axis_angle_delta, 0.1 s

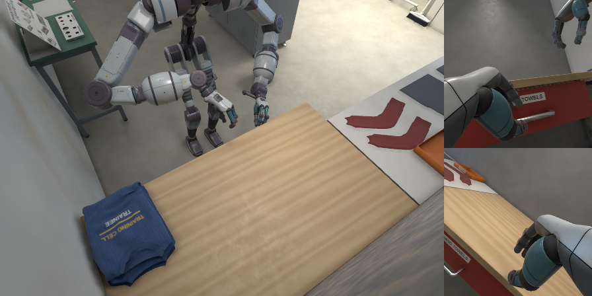R 556 -96 913, 30 9 -95, 91 27 31, 40, tips 21 28 153, 30 88 155, 6 88 155. L 518 139 716, 64 -56 -53, -65 -1 -76, 30, tips 22 -32 153, 30 -83 155, 6 -83 154. Base. Camera 1301 -560 1971, -49 28 -83, 50 87 0

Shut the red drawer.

right position: -0.3 -0.2 -0.3; rotation: 0.18 -0.98 0.01 0.8; gripper: 4.0; thumb: 0.0 -0.1 0.0; index: 0.0 0.0 0.0; middle: 0.0 0.0 0.0
left position: -1.0 0.6 0.7; rotation: 0.39 0.56 0.73 0.7; gripper: 3.1; thumb: 0.0 0.0 0.0; middle: 0.0 0.0 0.0
base: 0.0 0.0 0.0
